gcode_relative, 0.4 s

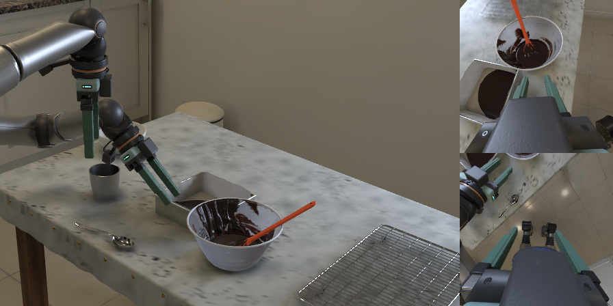R 407 54 1081, 0 0 -100, 0 -100 0, 80. L 561 182 894, 62 -29 -73, -43 -90 -1, 34. Camera 559 -1160 1628, 9 90 -42, 100 -7 5

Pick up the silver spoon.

T2 G91 G1 X-90.2 Y28.2 Z-19.2 A6.5 B12.7 C-6.4 S33.7
